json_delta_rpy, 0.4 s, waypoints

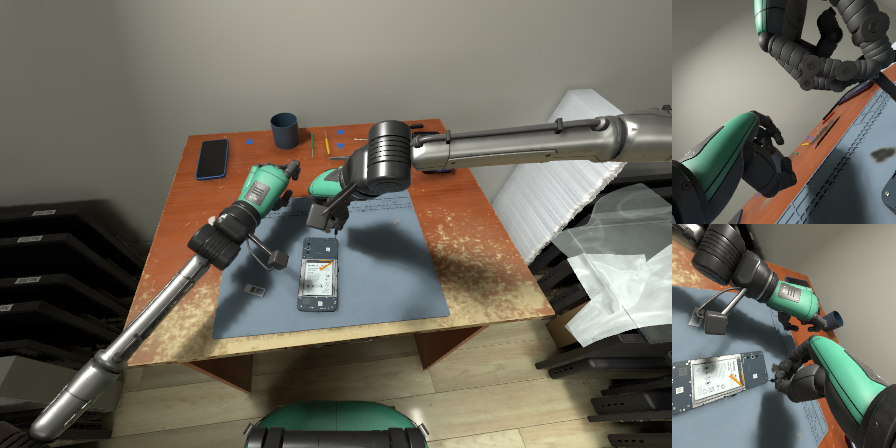R 462 5 846, 0 -11 -99, 70 71 -8, 0, tips 13 38 125, 21 48 122, 4 54 123, -9 33 67, -19 34 62. L 582 94 824, 73 -26 -63, -52 38 -76, 10, tips 17 -29 107, 18 -65 108, 6 -43 74, -10 -40 66, -21 -40 60. Base. Head 0 44. Camera 148 0 1257, 60 0 -80, 0 -100 0

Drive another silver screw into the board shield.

{"right": {"position": {"x": -0.7, "y": 0.9, "z": 3.4}, "rotation": {"roll": 0.0, "pitch": -0.9, "yaw": 3.5}, "thumb": {"thumb_x": -2.1, "thumb_y": 8.0, "thumb_z": -2.8}, "index": {"index_x": -0.4, "index_y": -1.5, "index_z": -0.5}, "middle": {"middle_x": 0.7, "middle_y": -5.8, "middle_z": -3.1}, "ring": {"ring_x": -0.2, "ring_y": 0.0, "ring_z": -0.4}, "little": {"little_x": 1.0, "little_y": 0.1, "little_z": 0.3}}, "left": {"position": {"x": 0.7, "y": 0.2, "z": 0.3}, "thumb": {"thumb_x": 0.0, "thumb_y": 0.5, "thumb_z": 0.3}, "index": {"index_x": 0.1, "index_y": 0.6, "index_z": -0.1}, "middle": {"middle_x": -0.1, "middle_y": -0.1, "middle_z": 0.2}, "ring": {"ring_x": -0.1, "ring_y": -0.4, "ring_z": -0.7}, "little": {"little_x": -0.7, "little_y": 0.2, "little_z": -0.8}}, "base": {"forward": -0.1, "left": 0.0, "turn_left": 0.0}, "head": {"pan": 0.1, "tilt": 0.0}}
